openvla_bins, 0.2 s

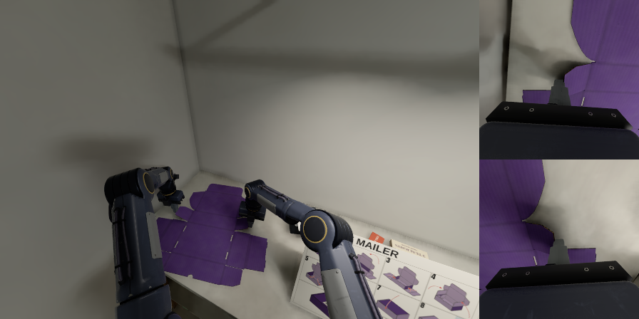R 50 299 834, -5 81 58, 97 18 -15, 0. L -317 251 901, 5 82 56, 97 8 -21, 0. Base. Camera 760, 0 -82 -57

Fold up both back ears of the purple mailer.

114 119 126 132 118 142 1 142 123 120 124 138 114 0 128 128 128
